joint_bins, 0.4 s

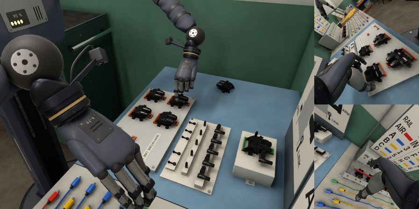R joints 55 45 -52 109 42 -84 49, 578 -208 223, 0 0 -100, 100 0 0, 96, tips 15 -12 123, 21 106 124, 4 106 125, -13 107 122, -28 104 102. L joints 63 69 -94 90 123 -50 -85, 445 329 49, 0 0 -100, -11 99 0, 47, tips 15 -4 125, 15 -89 126, 6 -43 72, -10 -40 63, -21 -39 56. Torso joints 769. Base. Camera 760 -386 552, -41 70 -59, 87 50 -2

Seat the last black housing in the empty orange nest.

128 128 128 127 128 128 128 255 128 128 128 128 128 128 128 128 128 128 128 128 128 128 128 127 142 138 109 134 148 169 129 128 128 128 128 128 128 128 128 128 128 128 129 128 128 129 128 128 128 128
